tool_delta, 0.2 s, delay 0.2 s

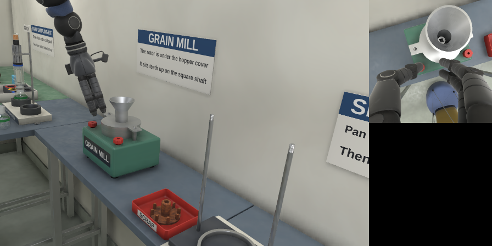R -266 285 963, 28 95 11, 37 0 -93, 37, tips 0 -28 175, 15 30 177, -15 32 177. Base. Camera 482, 3 31 95, 100 -9 0

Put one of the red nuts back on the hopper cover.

R490471511495479525480t500515496i500488498m500488497 B500500500
